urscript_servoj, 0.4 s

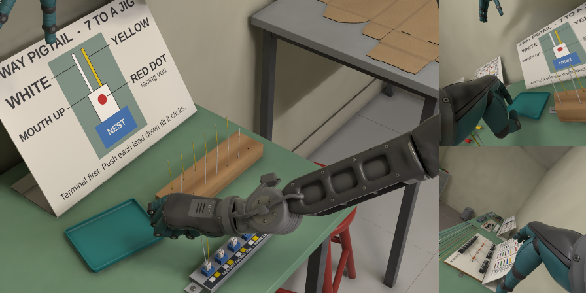R joints 8 7 -26 129 -8 -75 19, 517 -79 404, 40 8 -91, 90 15 41, 96, tips 15 -12 123, 21 106 124, 4 106 125, -13 107 122. L joints 9 46 -59 89 -15 13 58, 404 120 71, 18 -47 -86, -64 61 -47, 6, tips 18 -32 106, 18 -63 108, 6 -43 74, -10 -40 66. Torso joints 544. Base. Camera 830 818 941, -47 -61 -64, -79 62 -1
servoj([0.1466, 0.1300, -0.4536, 2.2584, -0.1424, -1.3110, 0.3280]) # right
rq_move(0) # right
set_thumb([0.015, -0.012, 0.123]) # right
set_index([0.021, 0.106, 0.124]) # right
set_middle([0.004, 0.106, 0.125]) # right
set_ring([-0.013, 0.107, 0.122]) # right
servoj([0.1570, 0.8033, -1.0224, 1.5454, -0.2602, 0.2325, 1.0111]) # left
rq_move(239) # left
set_thumb([0.018, -0.032, 0.106]) # left
set_index([0.018, -0.063, 0.108]) # left
set_middle([0.006, -0.043, 0.074]) # left
set_ring([-0.010, -0.040, 0.066]) # left
set_torso([0.544])
set_base([0.000, 0.000, 0.0000])

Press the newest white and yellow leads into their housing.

servoj([0.1552, 0.7894, -1.0197, 1.5240, -0.2615, 0.2421, 1.0035]) # left
rq_move(240) # left
set_thumb([0.018, -0.032, 0.107]) # left
set_middle([0.006, -0.044, 0.074]) # left
